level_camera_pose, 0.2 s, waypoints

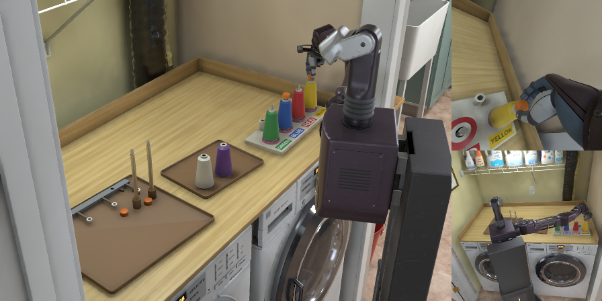R 298 900 1995, 0 100 0, -6 0 100, 21, tips 12 22 104, 20 55 106, 5 56 106, -9 34 53, -18 33 48. Base. Camera 1054, 0 52 85, 100 0 0
R574725749500600500494500600021t500500500i500500500m500500500r500500500l500500500 B500500500

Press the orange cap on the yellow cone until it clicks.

R574725749500600500494500600031t500494500i500506500m500506500r500500501
